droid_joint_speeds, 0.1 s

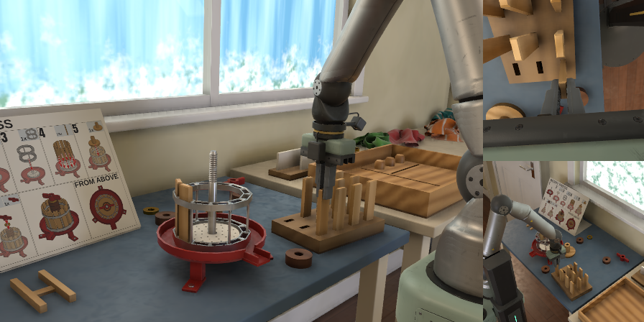R joints 96 16 -12 127 5 37 75, -70 -370 126, 0 0 -100, 11 99 0, 9. Torso joints 490. Base. Camera 787 207 434, -70 -67 -23, -70 71 3

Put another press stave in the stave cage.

[-0.03, -0.15, 0.00, -0.05, -0.07, 0.21, -0.09, 1.00, 0.000, 0.000, 0.000, 0.00]
